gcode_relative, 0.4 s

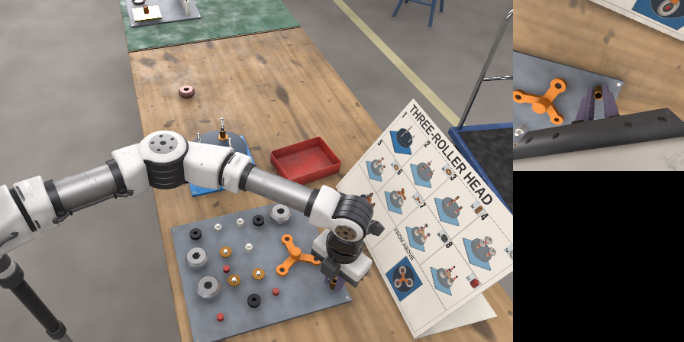R 885 71 21, 0 0 -100, 71 -70 0, 16. Base. Camera 706 -386 842, 2 69 -72, 100 -2 1

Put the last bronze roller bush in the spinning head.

G91 G1 X0.0 Y0.0 Z10.9 A0.0 B0.0 C0.0 S7.8
